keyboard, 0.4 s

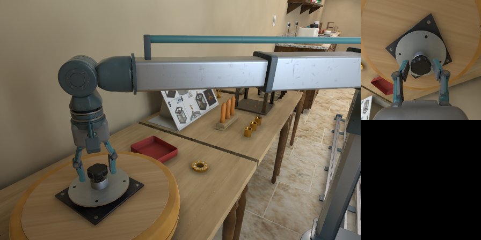R -193 337 451, 0 100 0, -90 0 -43, 56. Base. Camera 1270, 0 41 91, 100 0 0

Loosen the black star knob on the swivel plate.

> e48 x20
